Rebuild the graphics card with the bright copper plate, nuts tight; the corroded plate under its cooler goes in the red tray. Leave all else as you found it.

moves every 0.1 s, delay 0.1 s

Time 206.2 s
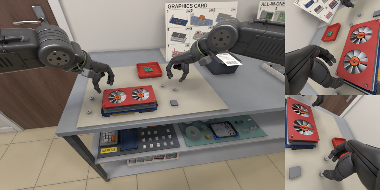C545 R532575345500600499420500559030t513518604i520560605m505560605r492534556l482533550e608533284 L463576333498600500456499410038t513489605i520438605m505438605r492466556l482467550e393525269

R510514513501484500500 L459503505501446499500t499500500m500501500r499500500e504486495
R507518509 L463508504501450499500t499500500e507491501
R504519505500496500500 L473517503500465500500t500494500i500502500m500501500r500500499
R502518502 L482524502500480501500t500497500i500500499m500499500r501500500
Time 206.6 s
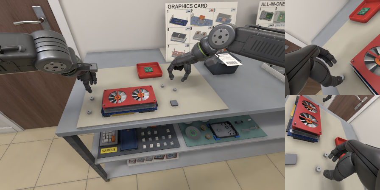C545 R535580350500600500411500545030t513518604i520560605m505560605r492534556l482533550e607537287 L450578335501600500513500401034t512486605i520439605m505440605r491466556l482467550e392521266

R501513500 L491522500t500497500i500501500m500501500
Li500499500m500499500
Lr499500500
L499501499
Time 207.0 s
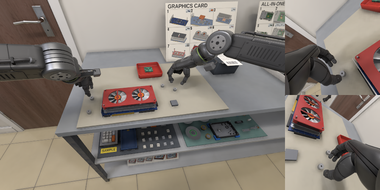C545 R535584350500600500410500544030t513518604i520560605m505560605r492534556l482533550e607539287 L447584335500600500524500403030t512482605i520440605m505440605r492466555l482467550e393522267

hold
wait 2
R498508497 L500509498
R497516495e500502501 L500517496
R497520494e500503501 L500520496
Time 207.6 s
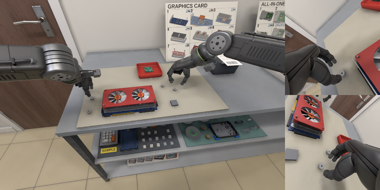C545 R535585350500600500410500544030t513518604i520560605m505560605r492534556l482533550e608539287 L447584335500600500524500403030t512482605i520440605m505439605r491466555l482467550e393523268

R498517495 L499518497
R499514497 L499514498
R500512498t500503500i500497500m500498500 L500512499t500497500i500502500m500503500
Rt500505500i500495500m500495500 L500508499t500494500i500505500m500505500
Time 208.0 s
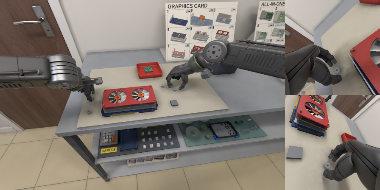C545 R535591349500600500410500544030t513518604i520560605m505560605r492534556l482533550e608540287 L447591335500600500524500403030t512482605i520440605m505439605r491466555l482467550e393525269

R500504499500501500500t500505500i500495500
R500501499500500500500t500504500i500495500m500495500 Lt500495500i500505500m500505500
Rt500504500i500495500m500495500 Lt500495500i500505500m500505500
Ri500495500m500495500 Lt500495500i500505500m500505500
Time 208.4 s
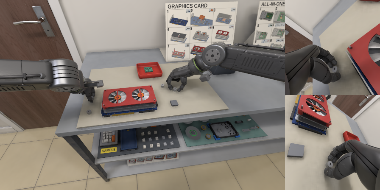C545 R535593349500600500410500545020t513523604i520555605m505555605r492534556l482533550e608541287 L447593335500600500524500403019t513476605i520444605m505445605r491466555l482467550e393526270

Rt500504500i500494500m500495500 Lt500495500i500505500m500505500
Rt500504500i500494500m500495500 Lt500495500i500505500m500505500
Rt500504500i500494499m500495500 Lt500499500m500505500
Rt500499500i500492499m501500500 Lt500494498i499502499m500502499
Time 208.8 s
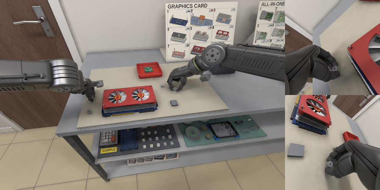C545 R535593349500600500410500544011t513526605i520550606m505550605r492534556l482533550e608541287 L447593335500600500524500403010t513473605i520449606m505450606r491466555l482467550e393526270

Rt500505499i499496499m500498499r500500499 Lt501489496i499504498m500503497r500499498l500500498
Rt501511497i499496498m500496498r500500498l501500498 Lt502484494i499505497m500505496r500500497
Rt502516495i498495497m499494497r500500497 Li499506498
R500491499t502511496i499496498m500497498 L500494499t501487496i499508498m499506498r500500498l501500498
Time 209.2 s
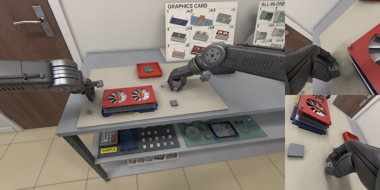C545 R535593349500600500410500544009t512526605i520547606m505549605r492534555l482533550e608541288 L447593335500600500524500403008t513471604i520449605m506450605r491466554l482467548e393526270

R499477499t501509497m500496498r500500498l501500498 L500483499r500500498
R499465499r500500498 L500472499r500500498l501500498e501487493
R498461498r500500498l500500498 L500466499e501484491
R495465494500495500500 L501466499500499500500i498508497r500500498l500500498e503485493
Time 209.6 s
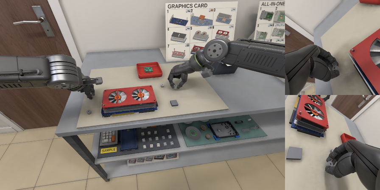C545 R535587349500600500410500544008t513528604i520548606m506549605r492534552l483533547e608540287 L447589335500600500524500403007t513470604i521449606m505451605r492466551l482467546e393525268

R490473489500487500500t501510497i498494498r500500498l500500498 L504471499500497500500t501492498i498507498m500503499r500500498e506486497
R483482482500476500500r500500498 L509478500500490500500r500499498l500500498e515484505
R475491474500465500500m499495498r500500498l500501498 L514485500500478500500t501491497r500499498l500499498e532472512
R468496467500456500500t502511497i499493498m499494498r500501498 L519491500500468500500e552460516
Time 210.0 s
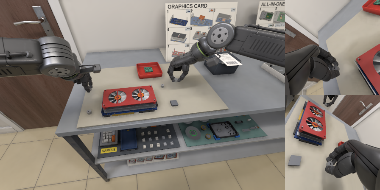C545 R532578346500600500406500533008t513528604i520548606m506549605r492533550l482533545e607537288 L448579335500600500528500404008t513471605i521450606m505451605r492467549l482467544e394520267

R464499462500450500500t502513496i499493497m499494497l500501498 L523495500500461500500e568454517
R461499460500447501500 L525497500500459501500t501489496i498507497m500504498r500499499l500499499e578456515
R460500459499446501500r500501499l500501499 L525498500501458501500t501488496i498508497e582464513
R463500462499451501500 L523499500501461501500t502487496m500505498e572478512
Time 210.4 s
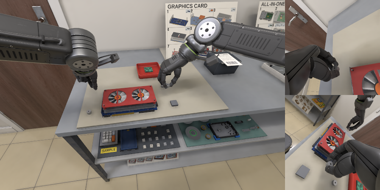C545 R521577335501600501402501482007t513528604i520548605m505548605r492534548l482534543e600537294 L455577335501600499562499422007t513470604i520450606m505451605r492466548l482465543e413506272

R470502469499460500500 L519500500501467501500r500499499
R479502478499472500500 L514501500501476501500
R488502487499484500500t501512496r499501499 Li498509497
L504501499500494500500
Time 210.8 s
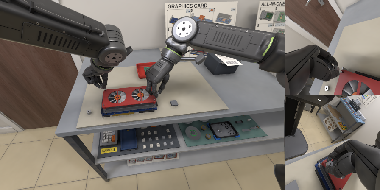C545 R511577325500600500421500439007t513528604i520548605m504548605r492535547l482535543e590537302 L461577335500600500587500451007t513470604i520450606m505452605r492464547l482465542e432501276

hold
hold
hold
R500502499 L500501499
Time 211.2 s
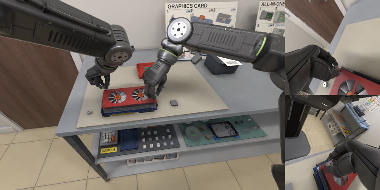C545 R510578323500600499425500434007t513528604i520548605m504548605r491536547l482535543e588538303 L463578335500600500590500456007t513470605i520449606m505452605r492464547l482465542e434501277

R501503499 L501503499
R501504499 L501504499
R501504499 L501505499
R500504499 L500504499
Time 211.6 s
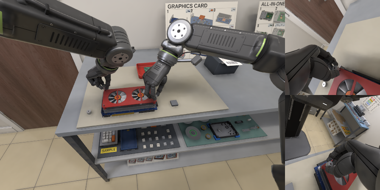C545 R510579323500600499425500434007t513528604i520548605m504548605r491536547l482535543e588538303 L463579335500600500590500456007t513470605i520449606m505452605r492464547l482465542e435502277

L499503499
R499502499 L499502499t501488495
hold
R499501498
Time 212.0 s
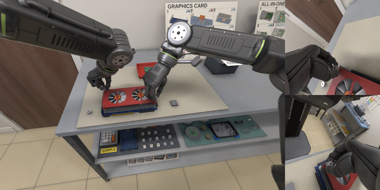C545 R510580324500600499425500434007t513528604i520548605m504548605r491536547l482535543e588539303 L463580335500600500590500456007t513470604i520449606m505452605r492464547l482465542e435502278

L499500498
R500500498 L500500498
hold
R501499499 L501500499
R500500500 L501500500
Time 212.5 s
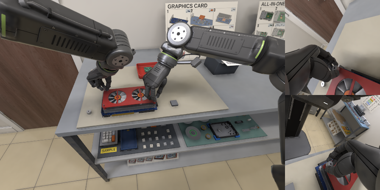C545 R510580323500600499425500434007t513528604i520548605m504548605r491536547l482535543e589539303 L463580335500600500590500456007t513470604i520450606m505452605r492464547l482465542e435502278

L500500500
R499500500 L499500500t500490497m501503498
R498500499 L498500499t500492498i499508497m501502499
Re499497500
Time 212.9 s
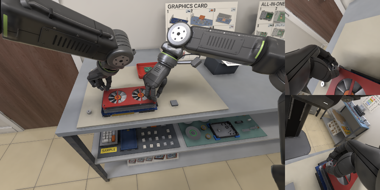C545 R510580324500600499425500434007t513528604i520548605m504548605r491536547l482535543e589539303 L463580336500600500590500456007t512470604i520450606m505452605r492464547l482465542e435502278

R499500498 L499501498
R500500498 L500501498
R501501498
R501501499t500513496i498492498m501495499
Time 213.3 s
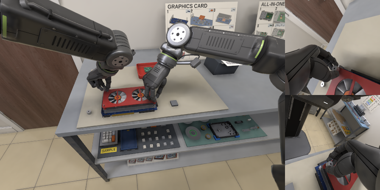C545 R510581323500600499425500434007t513528604i520548605m504548605r491536547l482535543e588539303 L463581335500600500590500456008t511471604i521451605m505451605r492464547l482465542e435502278

L500501499t503489497m500504499
Lt503488496i498507497m500504498
Lt503487496i498508497m500505498
Rt503512496m499493496
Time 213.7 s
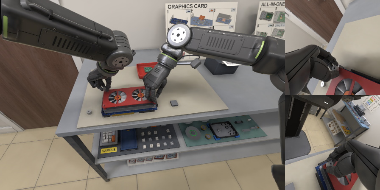C545 R510581323500600499425500434007t511529604i520548606m506550606r491536547l482535543e589539303 L463581335500600500590500456007t512471604i521451605m506451605r492464547l482465542e435503278

hold
hold
L500499499500492500500
L500498499500486500500e513501502
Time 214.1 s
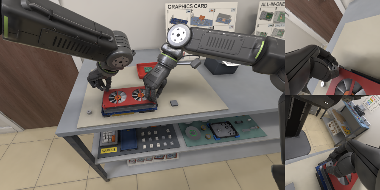C545 R510581323500600499425500434007t511529604i520548606m505549605r491536547l482535543e589539303 L463581335500600500590500456007t512470604i521450605m506451605r492464547l482465542e435503278

L500495499500490500500
Rt504512496 L500492499500499500500
L500490499500507500500
R499500499501500500500 L500490499500510500500
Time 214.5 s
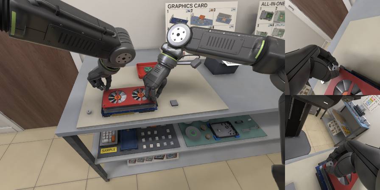C545 R510581323500600499425500434007t511529604i520548606m505550605r491536547l482535543e589539303 L463579335500600500594500465007t512470604i521450605m506451605r492464547l482465542e437502278

L500492499500508500500t504488496i497509497
hold
hold
hold
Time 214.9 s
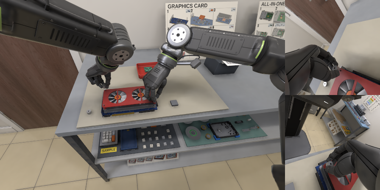C545 R510581323500600500425500434007t512529604i520548606m505549605r491536547l482535543e589539303 L463577335500600500590500457008t513471604i520450605m506451605r492464547l482465542e436501276

hold
L499503499t500487495
L499506499
L499508499
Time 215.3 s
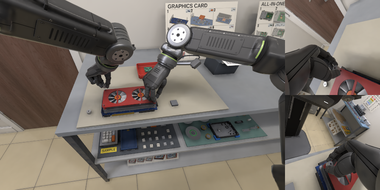C545 R510581323500600500425500434007t512529604i520548606m505549605r491536547l482535543e589539303 L463577335500600500590500456008t515471605i519449605m506452605r492464547l482465542e436501276

L499506499
L499504499
R500499499 L499503499
Lt499487496m500503498
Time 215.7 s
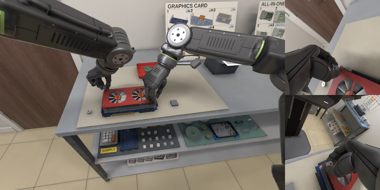C545 R510581323500600500425500434007t512529604i520548606m505549605r491536547l482535543e589539303 L463579335500600500590500456008t514471604i519449605m506452605r492464547l482465542e436501277

hold
L500501498
Ri498491496m500494498
L501500499
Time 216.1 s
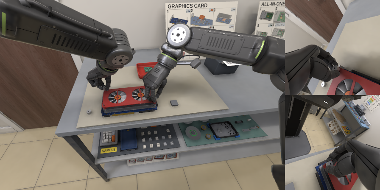C545 R510581323500600500425500434007t512529604i520548606m505549605r491536547l482535543e589539303 L463580335500600500590500456008t513471604i519450605m506451605r492464547l482465542e436502277

L501500500
L500500501
L499500500
L498500499
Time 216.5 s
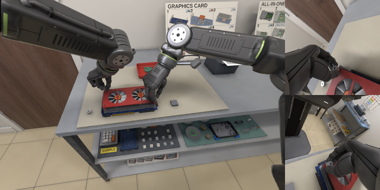C545 R510581323500600500425500434007t512529604i520548606m505549605r491536547l482535543e589539303 L463580336500600500590500456008t512471604i519450605m506451605r492464547l482465542e436502278

L498500498
L499500497
hold
L501500498
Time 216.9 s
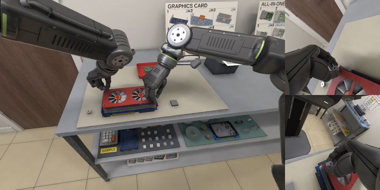C545 R510581323500600500425500434007t512529604i520548606m505549605r491536547l482535543e589539303 L463580335500600500590500456008t512471604i519450605m506451605r492464547l482465542e435502277

L501500499
L501501500
L500501500
hold
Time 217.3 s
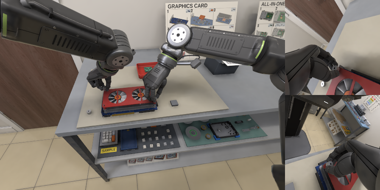C545 R510581323500600500425500434007t512528604i520548606m505549605r491536547l482535543e589539303 L463580335500600500590500456008t512470604i519450605m506451605r492464547l482465542e436502278

L500501499
hold
hold
hold
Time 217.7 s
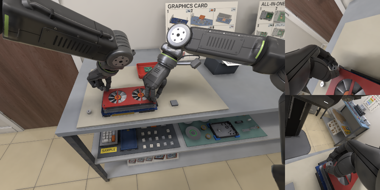C545 R510581323500600500425500434007t512528604i520548606m505549605r491536547l482535543e589539303 L463581336500600500590500456008t512470604i519450605m506451605r492464547l482465542e436502278

R500499499500516500500 L500500499501516500500t502488496e491496494
R500499499500533500500 L499500499500533500500
R500499499500550500500e529489477 L499500498500550499500
R500499499500560500500 L499499498500560499500e436514489
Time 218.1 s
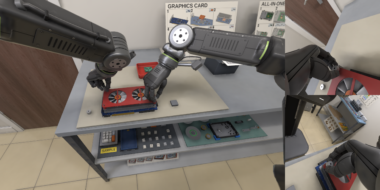C545 R510581323500600500416500445007t512528604i520548605m505549605r491536547l482535543e591538301 L463581336500600500583500444008t512471604i519450605m506451605r492464547l482465542e433501276

R501499499500565501500 L499499498500565499500e425527489
R500499499500567501500 L499499499501568499500
R500499498501568502500 L500499499501569499500e429543486
R500499498501569502500 L500499499501569500500
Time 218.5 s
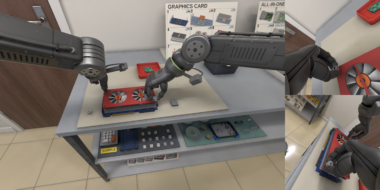C545 R511581324502600500401502512007t513529604i520548606m505549605r491536547l482535543e600531292 L463581336500600499528499404008t513471604i519450605m506451605r492464547l482465542e413507272

R500499498501569502500 L499499500501569499500
R500498498501569502500 L500499500501569499500
R500498498502569501500e458463509 L500499501502569498500
R500498499502569500500 L500499501502569498500
